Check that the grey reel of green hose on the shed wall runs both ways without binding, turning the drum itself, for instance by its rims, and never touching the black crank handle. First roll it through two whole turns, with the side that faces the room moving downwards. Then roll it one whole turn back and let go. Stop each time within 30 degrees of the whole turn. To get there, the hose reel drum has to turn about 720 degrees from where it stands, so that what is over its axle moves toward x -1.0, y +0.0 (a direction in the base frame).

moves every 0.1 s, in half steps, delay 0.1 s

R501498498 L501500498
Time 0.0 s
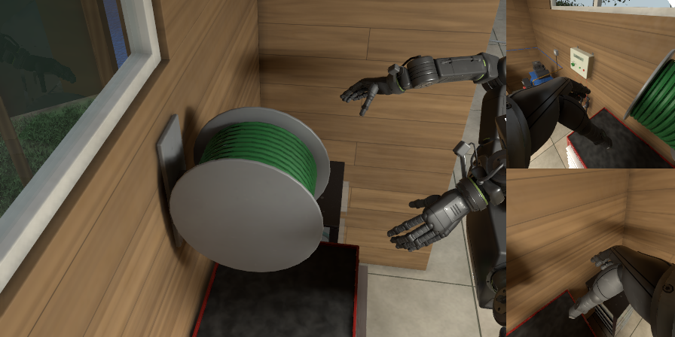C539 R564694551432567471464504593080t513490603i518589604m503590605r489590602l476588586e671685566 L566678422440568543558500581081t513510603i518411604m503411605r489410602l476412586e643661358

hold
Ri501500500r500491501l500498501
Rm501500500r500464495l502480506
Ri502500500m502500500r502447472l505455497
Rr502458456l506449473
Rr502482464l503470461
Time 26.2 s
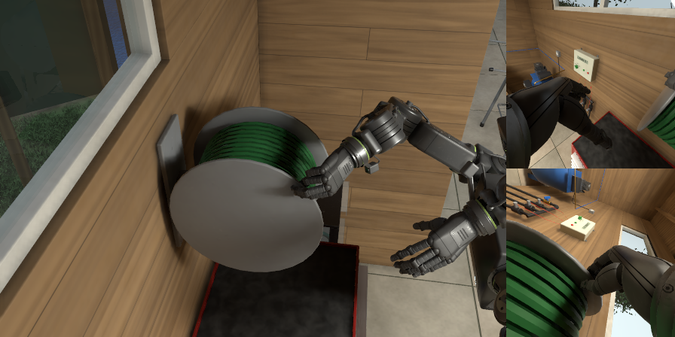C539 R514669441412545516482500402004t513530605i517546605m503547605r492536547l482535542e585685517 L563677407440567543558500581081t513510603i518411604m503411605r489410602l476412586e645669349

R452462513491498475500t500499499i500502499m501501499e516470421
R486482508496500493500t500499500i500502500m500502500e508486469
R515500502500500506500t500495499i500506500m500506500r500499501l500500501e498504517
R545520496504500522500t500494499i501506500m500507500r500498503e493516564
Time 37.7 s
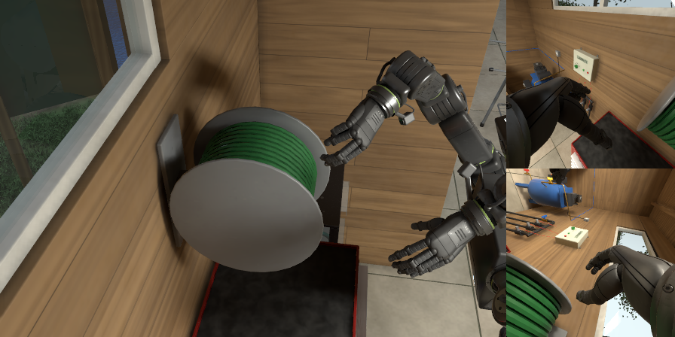C539 R530646437419558513482498402040t512512605i520565606m505565605r492534555l482533550e604662503 L563677407440568543558500581081t513510603i518411604m503411605r489410602l476412586e645669349

done
